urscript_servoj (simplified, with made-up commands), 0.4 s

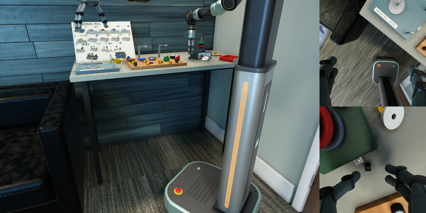R joints 12 31 65 -150 80 44, 455 -483 910, 0 0 -100, -55 84 0, 45, tips 0 -32 146, 12 31 146, -12 31 147. L joints 31 0 84 0 -115 90, 563 239 1105, 0 0 -100, 0 -100 0, 126, tips 0 75 145, 12 -74 147, -12 -74 147. Torso joints 941. Base. Camera -300 840 1124, 57 -72 -39, -79 -62 -1
right: servoj([0.2067, 0.5329, 1.1295, -2.6109, 1.3920, 0.7702])
right: rq_move(164)
right: set_thumb([0.000, -0.032, 0.146])
right: set_index([0.012, 0.031, 0.146])
right: set_middle([-0.012, 0.031, 0.147])
left: servoj([0.5451, 0.0047, 1.4715, 0.0030, -2.0132, 1.5695])
left: rq_move(0)
left: set_thumb([0.000, 0.075, 0.145])
left: set_index([0.012, -0.074, 0.147])
left: set_middle([-0.012, -0.074, 0.147])
set_torso([0.941])
set_base([0.000, 0.000, 0.0000])

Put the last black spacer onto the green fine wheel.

right: servoj([0.2142, 0.5254, 1.1112, -2.6177, 1.3833, 0.7290])
right: rq_move(163)
set_base([0.000, 0.000, -0.0001])
